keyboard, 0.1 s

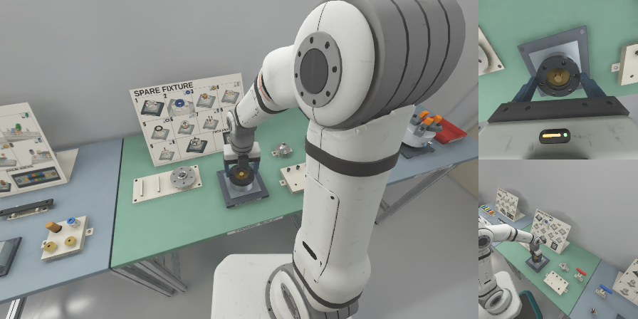R 8 558 421, 0 100 -1, 99 0 13, 88. Camera 1489, 0 76 65, 100 0 0

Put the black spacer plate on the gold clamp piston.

> f3 x9
